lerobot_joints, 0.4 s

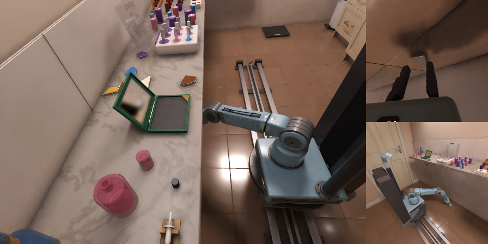R joints 31 94 3 62 13 -6 -12, 640 -327 34, 44 -24 -87, 50 86 2, 35. Torso joints 35. Base. Camera 432 563 1261, 14 -66 -74, -99 -8 -12
{"j1.pos": 31.2, "j2.pos": 94.0, "j3.pos": 3.0, "j4.pos": 61.8, "j5.pos": 12.8, "j6.pos": -6.5, "j7.pos": -11.7, "grip.pos": 49, "t1.pos": 35.5, "forward.pos": 0.0, "left.pos": 0.0, "turn_left.pos": 0.0}

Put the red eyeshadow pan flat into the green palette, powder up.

{"j1.pos": 31.3, "j2.pos": 97.3, "j3.pos": 2.9, "j4.pos": 56.8, "j5.pos": 12.1, "j6.pos": -4.7, "j7.pos": -12.2, "grip.pos": 49, "t1.pos": 35.5, "forward.pos": 0.0, "left.pos": 0.1, "turn_left.pos": 0.0}
